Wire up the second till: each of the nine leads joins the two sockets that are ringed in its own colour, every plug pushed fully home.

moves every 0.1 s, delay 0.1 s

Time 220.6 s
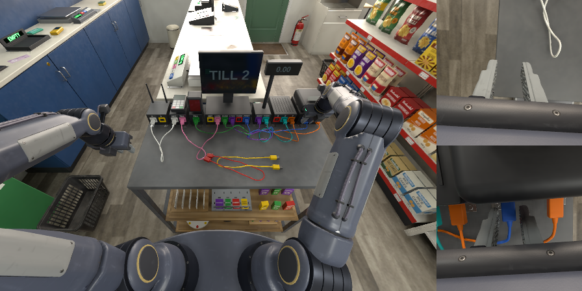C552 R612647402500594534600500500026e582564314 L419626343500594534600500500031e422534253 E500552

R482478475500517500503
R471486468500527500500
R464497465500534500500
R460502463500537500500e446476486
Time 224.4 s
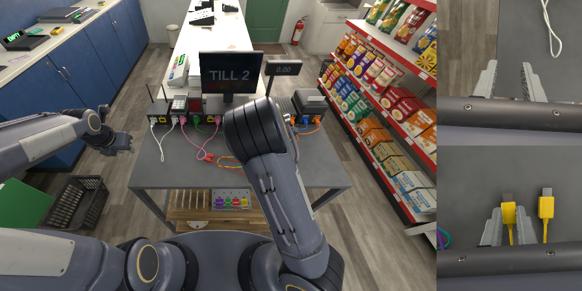C552 R563652354534594499497500400017e518551297 L419626343500594534600500500031e423534254 E500552

R487460506500490500500
R471468515500481500500
R458482522500471500500
R449493526500465500500
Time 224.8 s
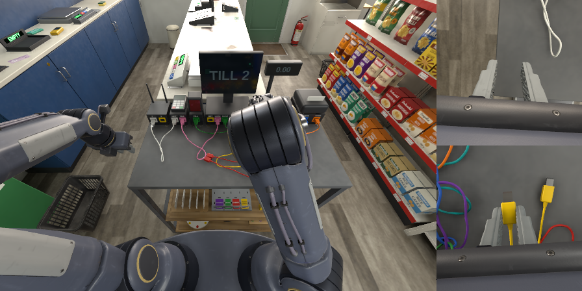C552 R557640358534594505513500401017e519545290 L419626343500594534600500500031e423534254 E500552

R447498528500463500500
R446500528500463500500
R446500527500463500500e498505507
R446500527500463501500e500506510
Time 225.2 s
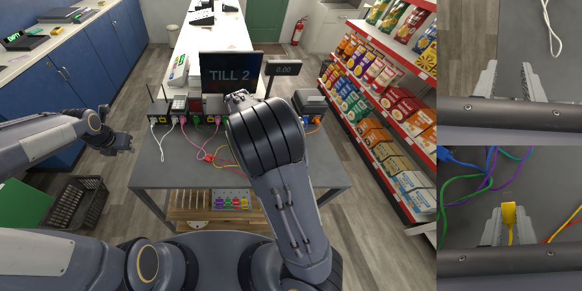C552 R532638371526594522566499425017e519545289 L419626343500594534600500500031e423534254 E500552

R446500527500463501500
R447500527501464501500
R447501527501464501500
R453508526500469501500
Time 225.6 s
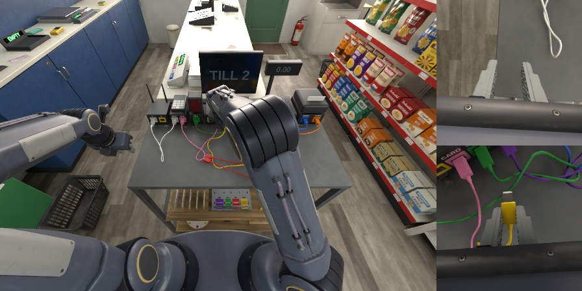C552 R508638383511594533596499470017e519549294 L419626343500594534600500500031e423534254 E500552

R462516523500477501500
R476520517500487501500
R488519510500494500500
R496511504
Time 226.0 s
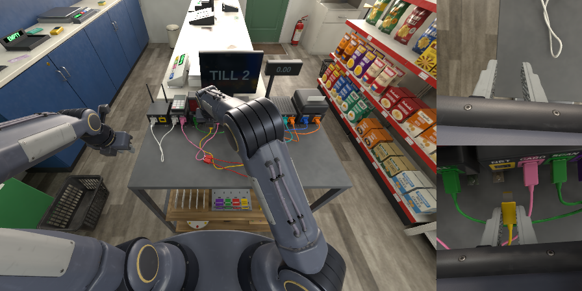C552 R494645392500594534600500499017e519557304 L419626343500594534600500500031e423534253 E500552

hold
hold
R502500499
hold
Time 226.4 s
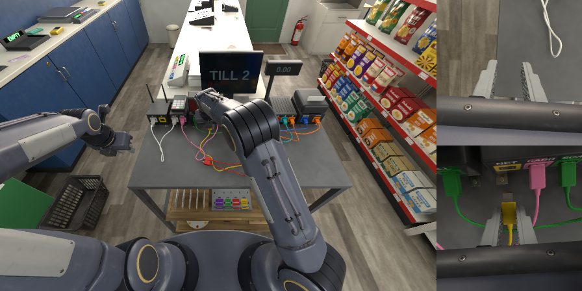C552 R493647393500594534600500500017e518559306 L419626343500594534600500500031e423534253 E500552

hold
R502499499
hold
hold
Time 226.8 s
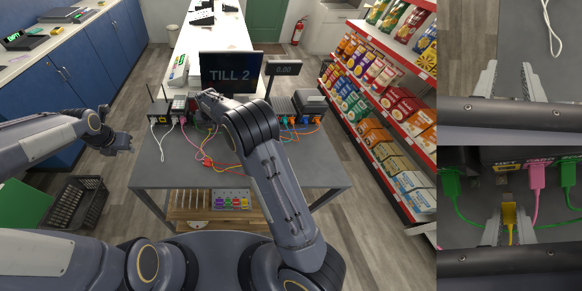C552 R493647393500594534600500500017e518559306 L419626343500594534600500500031e423534254 E500552

hold
hold
hold
hold
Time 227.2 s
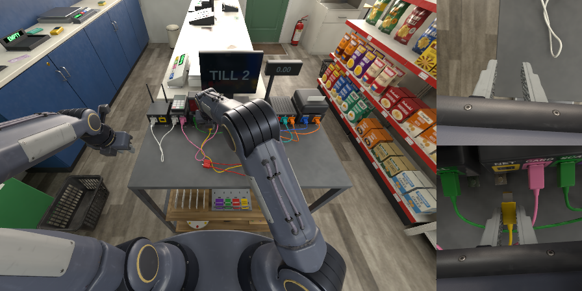C552 R493647393500594534600500500017e518559306 L419626343500594534600500500031e423534254 E500552

hold
R502501507
R502502515
R502501518
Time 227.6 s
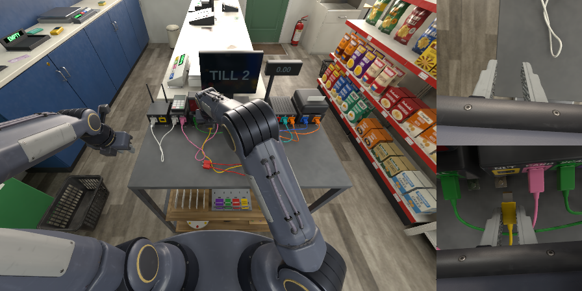C552 R494648395500594534600499500017e518560307 L419626343500594534600500500031e423534254 E500552

R501500517
R500499515501500501500
R501499514502500501500
R501499517503500500500
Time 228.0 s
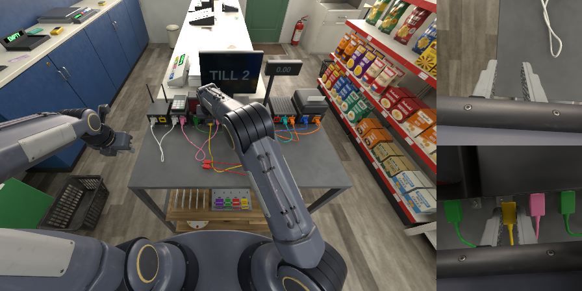C552 R493648402500594534600500500017e518565313 L419626343500594534600500500031e423534254 E500552

R501499519504500500500
R502499515
R502499515505500501500
hold
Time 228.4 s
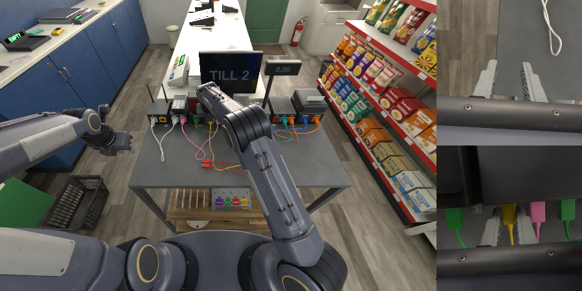C552 R493648405500594533600500500017e518569316 L419626344500594534600500500031e423534255 E500552

hold
R502499507503500501500
R502499501502500501510
R501499499501500500509
hold
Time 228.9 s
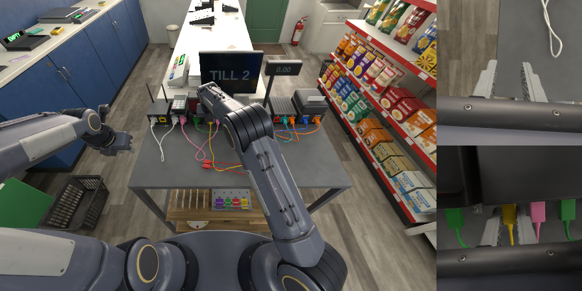C552 R493648403500594533600500500017e519567314 L419626343500594534600500500031e423534254 E500552

hold
hold
hold
R501497498
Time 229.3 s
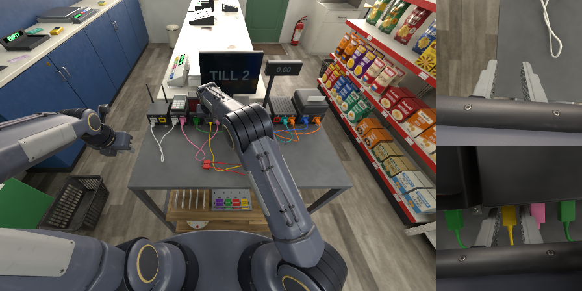C552 R493648403500594534600500500026e518567314 L419626343500594534600500500031e423534254 E500552

R501488495
R501478489501498500500
R501476477500488500500
R500480464500476500503
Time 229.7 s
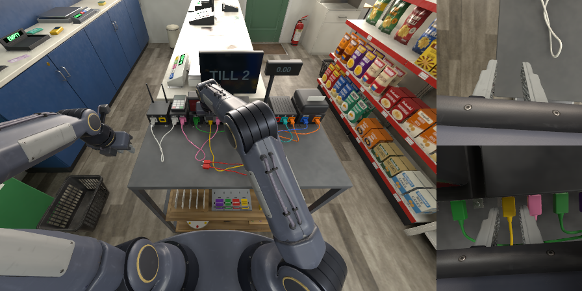C552 R493644401500594534600500501026e519564311 L419626343500594534600500500031e423534253 E500552

R500490456500467500500
R499499453500462500500
R499503453499460500500
R499502453499460500500
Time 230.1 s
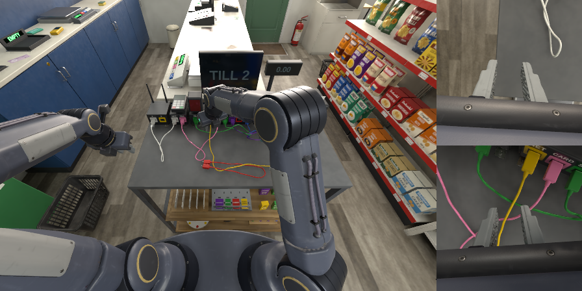C552 R493639382483594530586500551029e532549303 L419626343500594534600500500031e423534254 E500552

R499502452500459500500
R499503451500459500503
R499503452500460500500
R499502455499462500500e523499499
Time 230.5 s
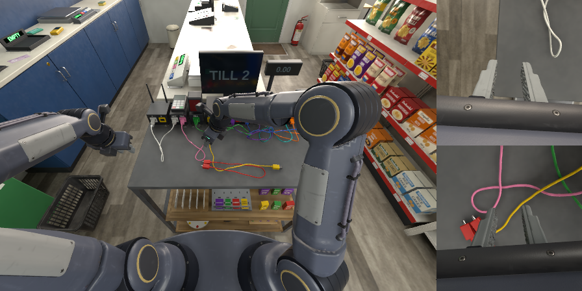C552 R492641362469594515543499590032e548544300 L419626343500594534600500500031e423534254 E500552

R500502464499469500500e516500500
R500501476499479500500e509501501
R500500486500489500500
hold
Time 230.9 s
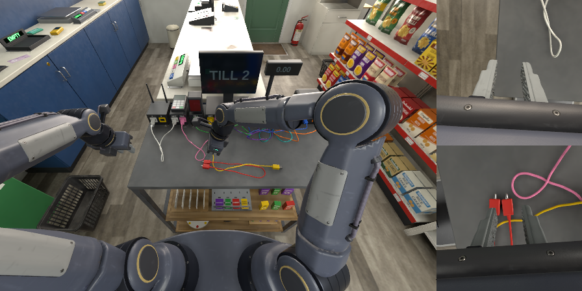C552 R491641349466594502506500600032e556544300 L419626343500594534600500500031e423534254 E500552

hold
R501500500
hold
hold
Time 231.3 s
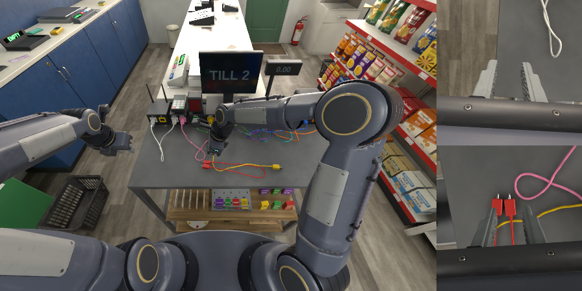C552 R491641348466594502503499600032e556544299 L419626343500594534600500500031e423534254 E500552

R507509499499499493491
R514518499499499486500
R513522500500499486500
R510522500500500490500
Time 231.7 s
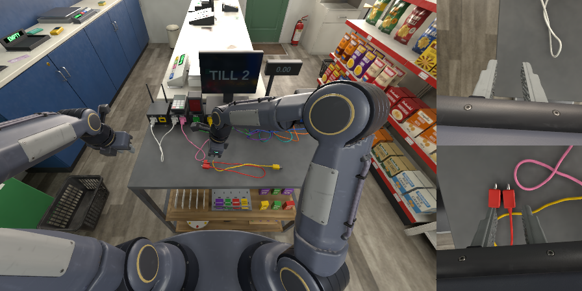C552 R495647348478598500502500600032e552544300 L419626343500594534600500500031e423534254 E500552

R506519499500500495500
R502515499
R500509499
R498503499
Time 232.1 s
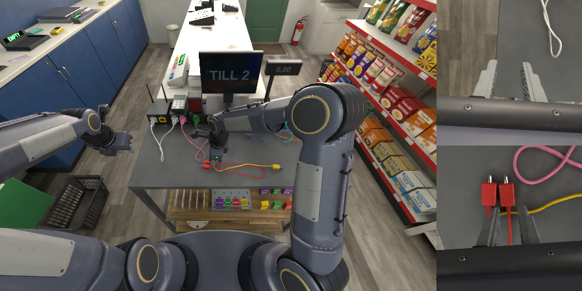C552 R496654348485599500502500600023e547547303 L419626343500594534600500500031e423534254 E500552

R494500499500500504500
R490499499500500509500
R489499499500500513500
R490500499501500514500
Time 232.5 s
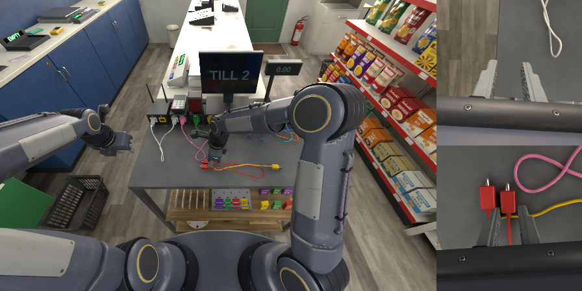C552 R494655349479598500502501600023e548548305 L419626343500594534600500500031e423534254 E500552

R494500499501500510500
hold
hold
hold
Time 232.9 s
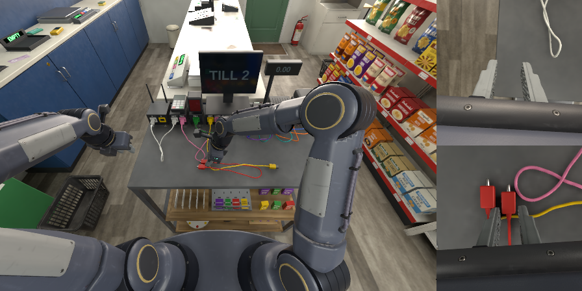C552 R491654349466594501502500600023e554549307 L419626343500594534600500500031e422534254 E500552

hold
R501500499500500490500
R501498499500500481500
R496498499500500484500
R493498500500500493500
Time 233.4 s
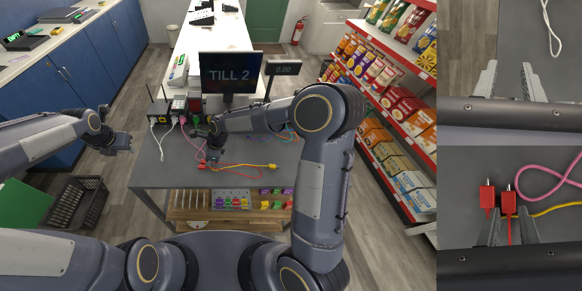C552 R491654349475597500502500600023e546548305 L419626343500594534600500500031e422534254 E500552

R494500500500500503500
R496500500500500511500
R499501500501500514500
R499501499501500513500
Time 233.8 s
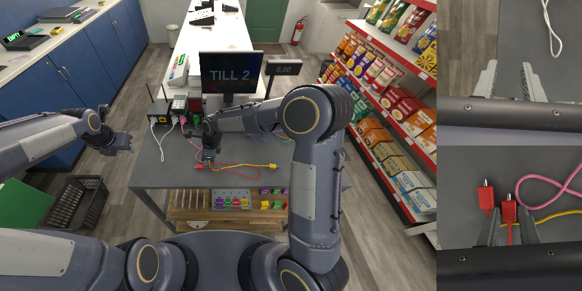C552 R488654349477597500502501600023e546549306 L419626343500594534600500500031e423534254 E500552

R500501499500500508500
hold
hold
hold
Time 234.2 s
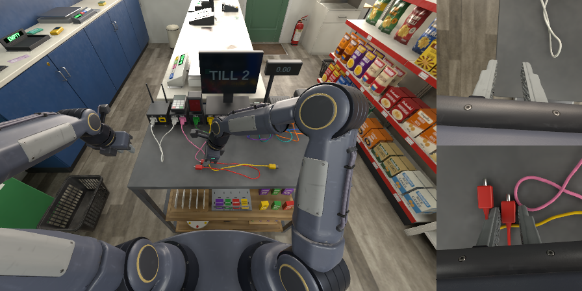C552 R488655349466594500502500600023e552550308 L419626343500594534600500500031e423534254 E500552

hold
R500499499500500500477
hold
hold
hold
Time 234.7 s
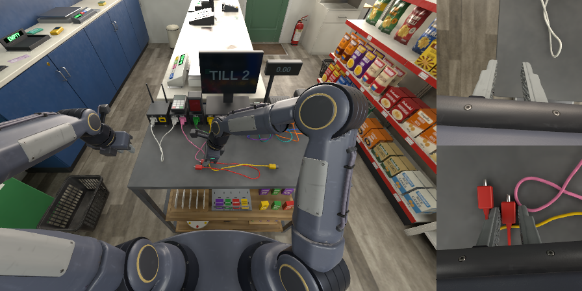C552 R488655349466594500502500600020e552550308 L419626343500594534600500500031e423534254 E500552

hold
hold
R501488499
R502476500500501500500
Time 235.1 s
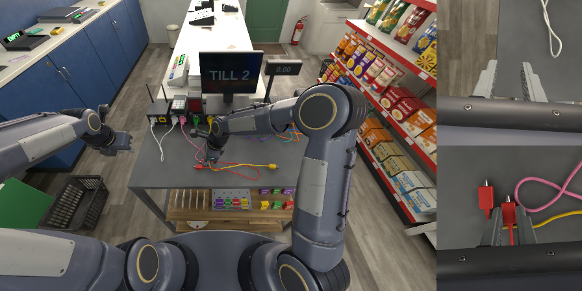C552 R488655349466594500502500600017e552550308 L419626343500594534600500500031e423534254 E500552

R506463505500506500500
R512459512500513500500
R522468524500525500500
R531484533500535500500
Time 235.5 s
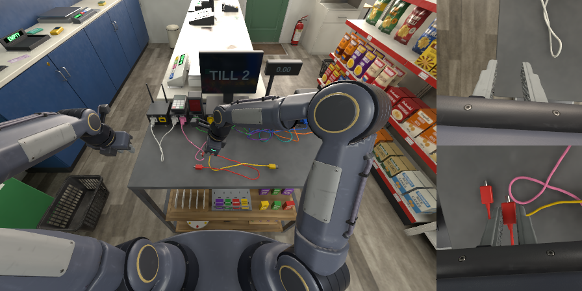C552 R489644351466594502508500600017e555545301 L419626343500594534600500500031e423534254 E500552

R535494538500539500500
R534497538501538500500
R535498538501539500500
R536497539500540500500
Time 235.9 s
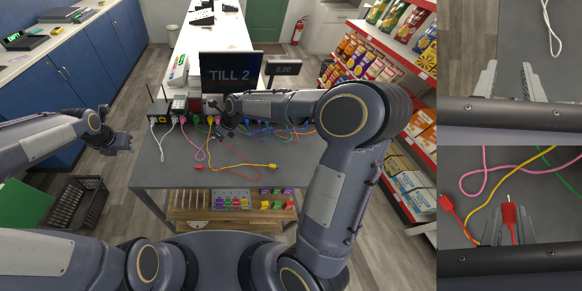C552 R504637367472594520560501580017e554542297 L419626343500594534600500500031e423534254 E500552

R536498538500540500500e476504505
R535498538500539499500
R533502537500536499500
R532508535501532500500
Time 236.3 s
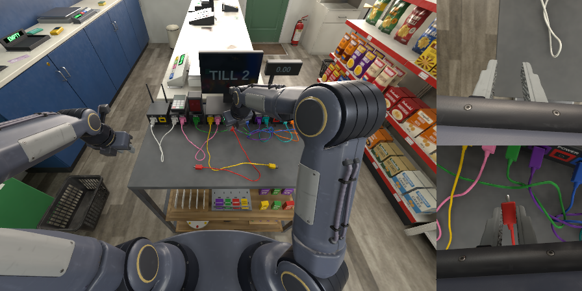C552 R517637382486594531592501539017e546544299 L419626343500594534600500500031e423534254 E500552

R524515528501521500500
R514517518501510500500
R506511507
R502503501
